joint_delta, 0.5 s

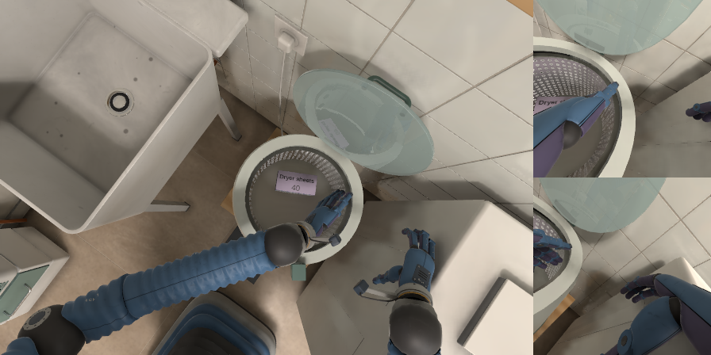R joints 32 20 -40 86 12 -69 39, 794 -123 732, 0 0 -100, 100 0 0, 116, tips 15 -27 139, 23 111 142, 6 111 142, -11 111 137. L joints 27 18 -42 80 34 -48 95, 777 -19 689, 11 -85 -52, -73 -42 53, 31, tips 62 -120 84, 22 -159 113, 4 -172 118, -18 -162 112. Torso joints 469. Camera 725 199 1523, 6 5 -100, 59 -81 0

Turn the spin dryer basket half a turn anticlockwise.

R500500500499500500500500 L515483520462441487542499t500500500i514502501m500500500r500501501
